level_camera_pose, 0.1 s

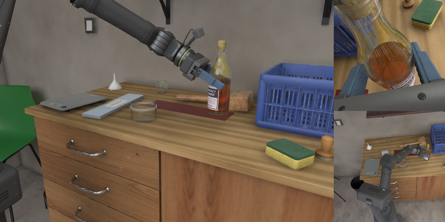R 161 169 800, 80 50 -34, -39 0 -92, 61. Camera 320, 0 30 95, 100 0 0
R540542450580550466461500408061

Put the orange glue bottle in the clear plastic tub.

R540542450580550466461500408055
